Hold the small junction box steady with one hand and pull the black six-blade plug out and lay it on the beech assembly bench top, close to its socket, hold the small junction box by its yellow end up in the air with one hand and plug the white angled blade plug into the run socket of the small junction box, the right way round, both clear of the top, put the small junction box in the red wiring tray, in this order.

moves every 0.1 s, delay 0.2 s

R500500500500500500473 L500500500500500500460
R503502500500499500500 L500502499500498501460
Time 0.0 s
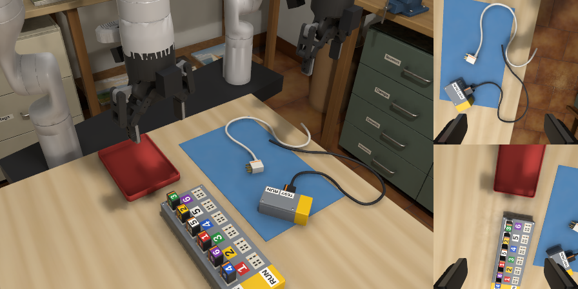C540 R474606387500600500573500568085e402519417 L551602432500600500573500568086e542532510

R509505500500498500500 L499505498499495503460
R520510501501497501500 L498510496499489507500
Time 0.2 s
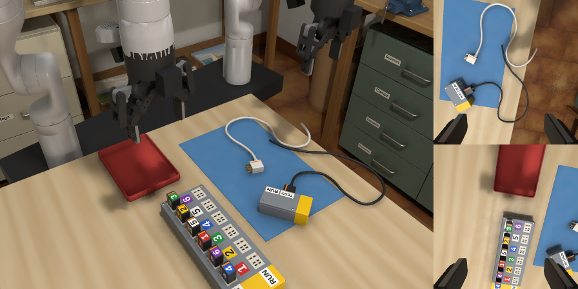C540 R474606387500600500573500569084e402519417 L550602432499600500572501569086e542532509

R530516501501495501500 L497515494498483510460
R541522500500492501500 L497520492497480512471
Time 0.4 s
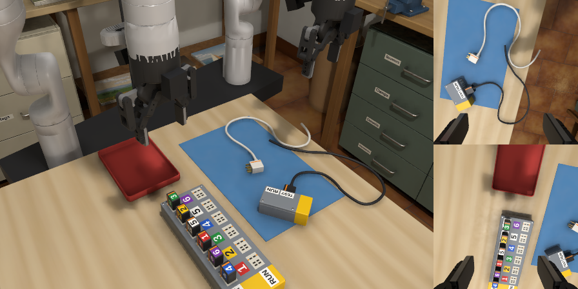C540 R478608387499600501571500570059e405521413 L550604431495600499567504575072e544533509

R547525501500491502500 L495521492497478514500
R551527502501490502500 L495520491497477515500
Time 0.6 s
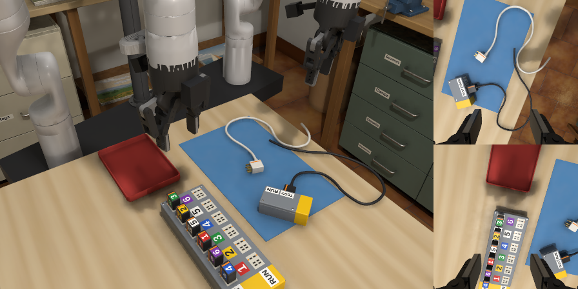C540 R487613387499600501567500574058e413525407 L549608430487599496554511584046e546533510

R552528501501490501500 L495520491496477515500
R552528501500490501500 L496521491496477514500
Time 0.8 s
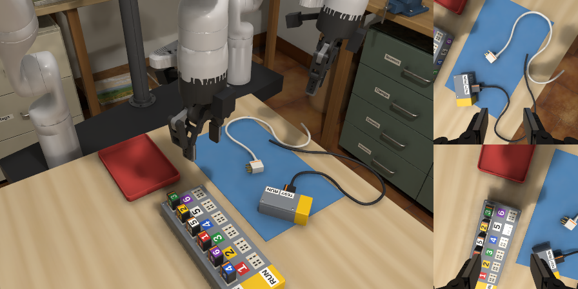C540 R498619387497600502561500579058e424531400 L548613428477597491537517591043e550534512

R553527501500490501500 L496520491496477514500
R552528502501490501500 L495520491496477514500
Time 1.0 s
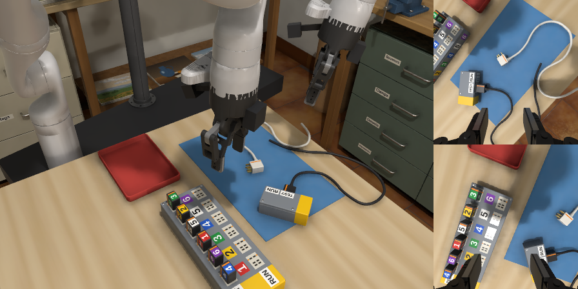C540 R510625387495600503555500583058e436538396 L547618426469594484518522596043e552533514

R552528501500490501500 L496520491496477514500
R548526501500491501500 L495520491496477514500
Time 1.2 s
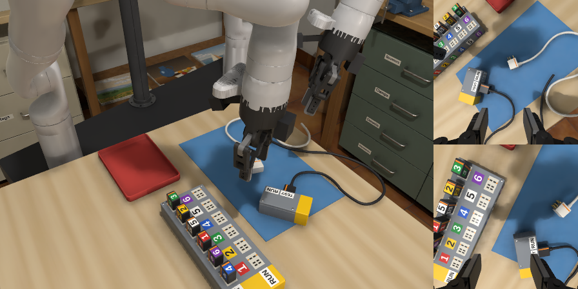C540 R521631387494600504549500587058e448547394 L546622424463590476499525597043e555533516

R543523501500492501500 L496520491496477514500
R532518500500494500500 L496519491496477514500
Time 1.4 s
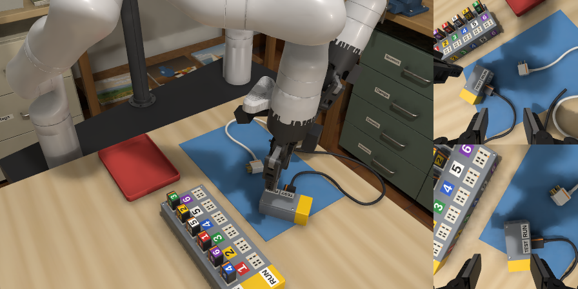C540 R532636388492600504542500591058e460556395 L545627421459585468479526594043e557533519

R522511501500496500500 L497520491496477514500
R511504499 L496520491496477514500
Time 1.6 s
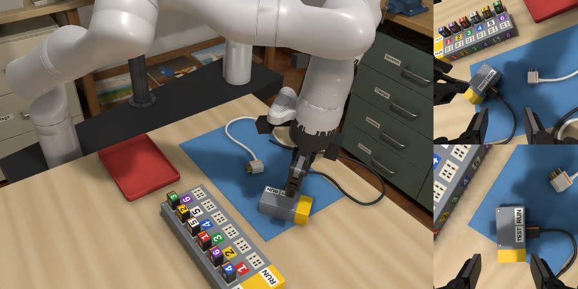C540 R539641388491600504538500593058e469564398 L544631419456580458460525588043e559533520

R504502499499499499500 L496520491496476514500e514504506
L497519492497478513500e517507505
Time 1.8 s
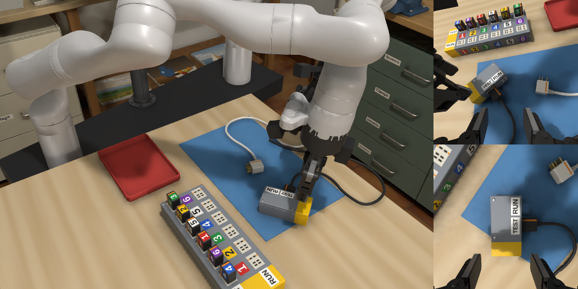C540 R542642388491600504536500593058e472568399 L543636417456574449443521580043e563533522

L498518493497481511500
L499516494497483510500
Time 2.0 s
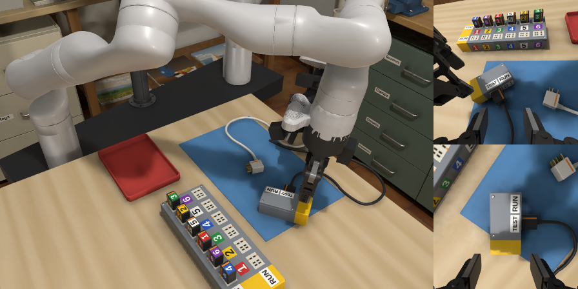C540 R542642388491600503536500593058e472567399 L542640415458569440429516568043e566535523

L497511496498487507500
L499507498499491504500
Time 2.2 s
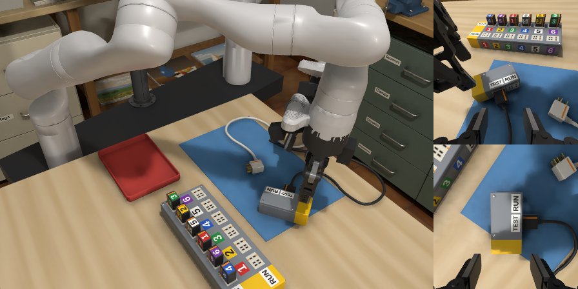C540 R542642388492600503536500593058e472567399 L542643414461564434420511558043e572538524

L499504498499494503500
L500505498499495503500
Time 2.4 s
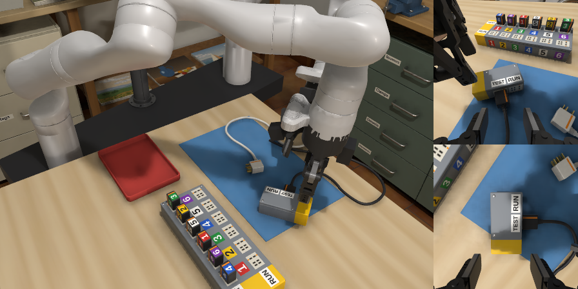C540 R542642388492600503536500593058e471567399 L542645413464563431415509552043e576540525

L499504498499495503500
L498507498499495504500
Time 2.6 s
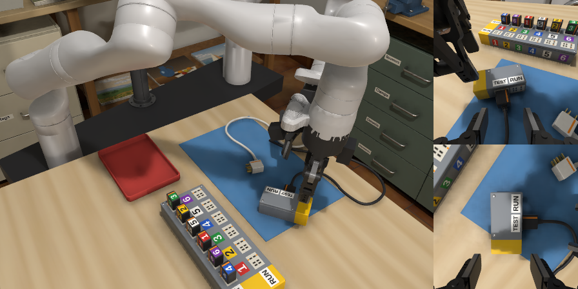C540 R542642388492600503536500593058e471567399 L542646413465562429413507549043e580543526

L497508497499495504500
L499505498499495503500
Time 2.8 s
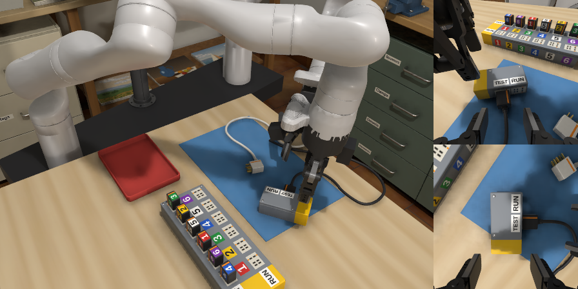C540 R542642388492600503536500593058e471567399 L541647412466560428411505546043e586548527

L499504499500495503500
L500505498499494504500e541560508
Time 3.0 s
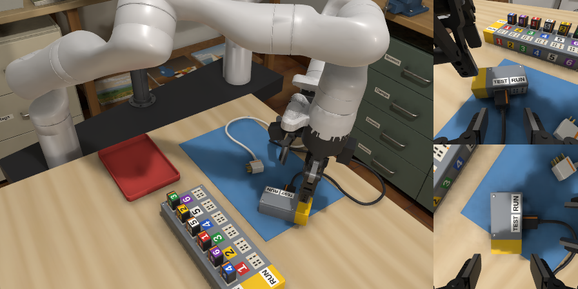C540 R542642388492600503536500593058e471567399 L541649412468559426409503542043e596558529

L501501497498495503500e533555506
hold
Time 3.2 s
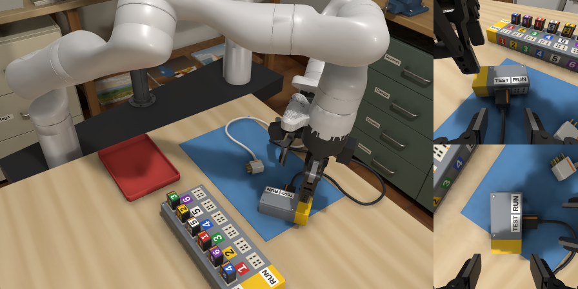C540 R542642388492600503536500593058e471567399 L540650412469558425408500539043e605570531

hold
L498501499500500500500
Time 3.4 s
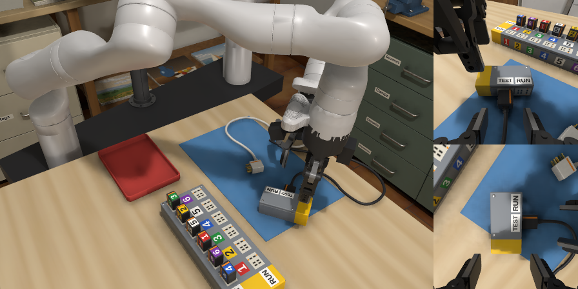C540 R542642388492600503536500593058e471567399 L541650411471557423407500536043e608576532

hold
hold
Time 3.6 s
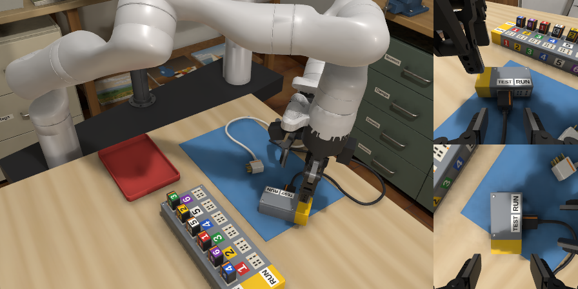C540 R542642388492600503536500593058e471567399 L541650411471557424407500536043e608576532

hold
R500505500 L499504495
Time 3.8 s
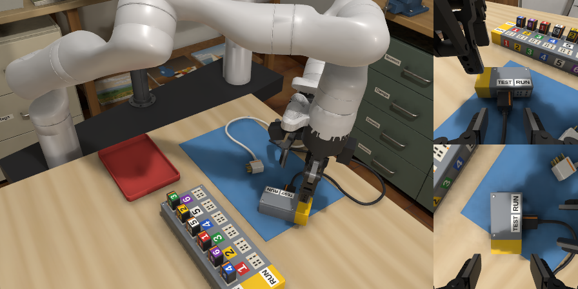C540 R542642388492600503536500593058e471567399 L541650411471557423407500536043e608576532

R501510500 L497509490
R500516500 L494513485
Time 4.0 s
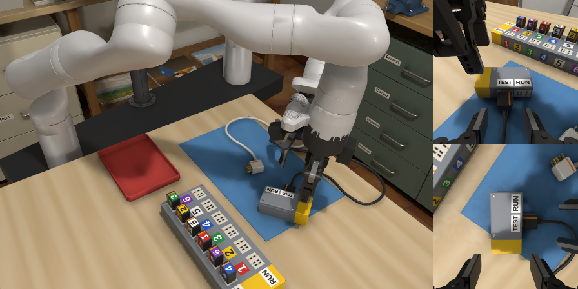C540 R542643388492600503536500593058e471567399 L541650410471557423407500536043e608577531

R500518500 L494512483
R500519499 L494511484
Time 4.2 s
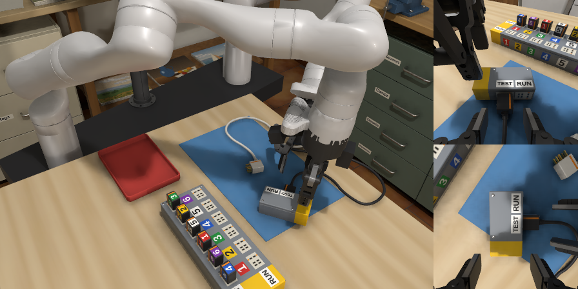C540 R542646388492600503536500593058e471568398 L540653407471557424407500536043e608580527

R500519500 L496509487500499500500e501518487
R500519500 L498506494e502514493
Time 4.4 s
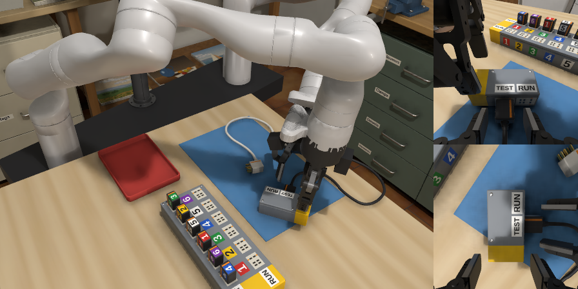C540 R543650388492600503536500593058e471569397 L538655403470557424407500536043e607583523

R501518500 Le501505498
R500516500
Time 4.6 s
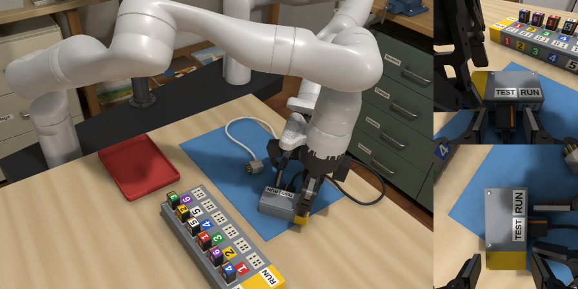C540 R543654388492600503536500593058e471570396 L538657402471558424407500535043e608586521

R499514500
R499510501 L500496498
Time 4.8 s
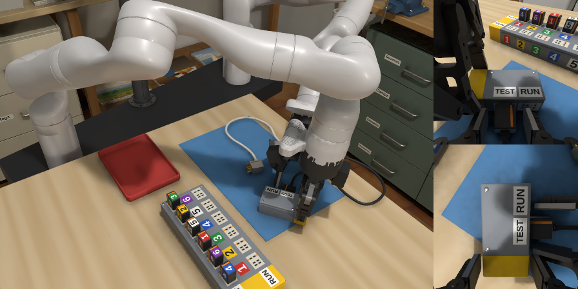C540 R543657387492600503536500593058e471571395 L538658402471558424406499535043e607586521

hold
hold
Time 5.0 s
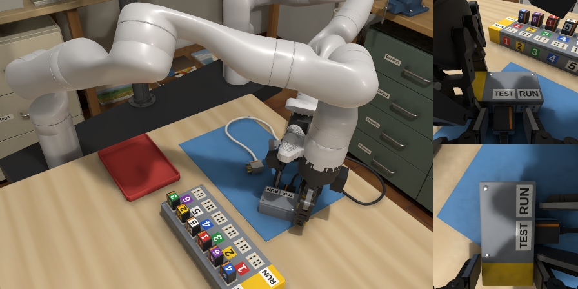C540 R543660388492600503536500593058e471572395 L537657402471558424407500536042e607586521

R500499501500499500460 L501501500500500500460
R500499501500500500460 L501501500500500500460
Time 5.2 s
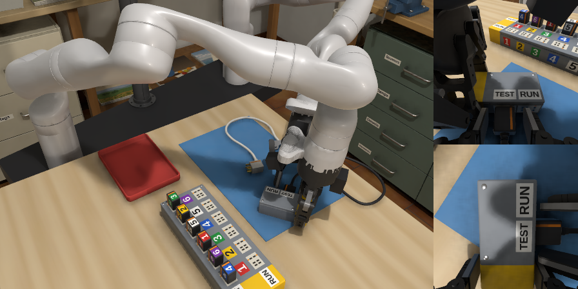C540 R543660387492600503536500593058e472572395 L537657402471557423407500536042e607586521

R500499501501500500460 L502501500500500500460
L501501500
